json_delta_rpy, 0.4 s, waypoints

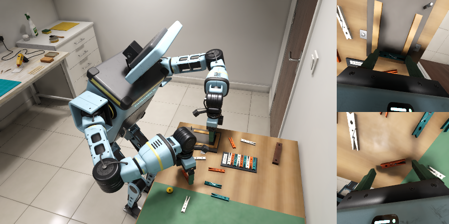R 503 -180 33, -1 0 -100, 81 -58 -1, 100. L 509 83 49, 0 0 -100, -26 97 0, 72. Base. Camera 858 -768 913, -46 64 -62, 84 54 -6

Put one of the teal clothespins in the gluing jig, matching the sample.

{"right": {"position": {"x": 1.2, "y": 0.0, "z": -3.5}, "rotation": {"roll": 0.0, "pitch": 0.0, "yaw": 0.2}, "grip": 0.78}, "left": {"position": {"x": 2.3, "y": -4.1, "z": -4.1}, "grip": 0.60}, "base": {"forward": 0.1, "left": -0.3, "turn_left": 0.0}}
